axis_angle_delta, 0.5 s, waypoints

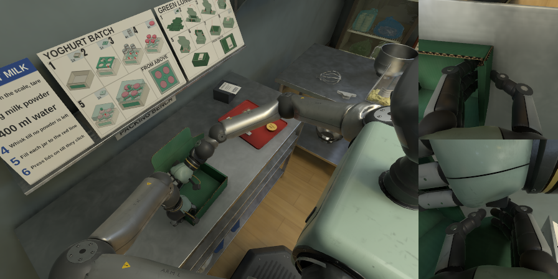R 570 143 129, 16 87 -47, 8 47 88, 7, tips 0 -13 145, 23 11 146, 0 12 147, -23 11 147. L 491 129 33, -1 -15 -99, 1 99 -15, 5, tips 0 10 141, 23 -13 146, 0 -13 145, -23 -12 145. Base. Camera 174 314 886, 44 -49 -76, -77 -63 -4

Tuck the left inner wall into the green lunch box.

right position: -0.3 -0.5 -4.2; gripper: 0.6; thumb: 0.0 0.0 0.0; index: 0.0 0.0 0.1; middle: 0.0 0.0 0.0; ring: 0.0 0.0 0.0
left position: 0.1 0.0 -0.2; rotation: -0.91 -0.19 -0.38 0.3; gripper: 0.0; thumb: 0.0 0.0 0.2; index: 0.0 0.8 -0.3; middle: 0.0 0.6 -0.2; ring: 0.0 0.5 -0.2
base: 0.0 0.0 0.0
